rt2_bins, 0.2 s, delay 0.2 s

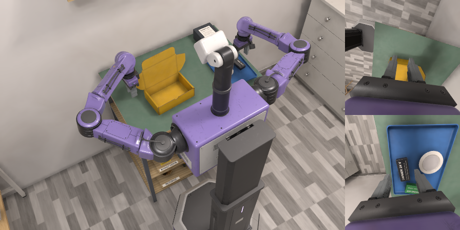R 495 -482 91, 0 0 -100, -6 100 0, 63. L 499 179 208, 1 0 -100, 100 4 1, 30. Base. Camera -555 497 1475, 53 -26 -81, -51 -86 -6

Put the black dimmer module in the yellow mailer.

0 131 128 109 127 128 128 105 128 128 128 128 128 128 174 128 128 128
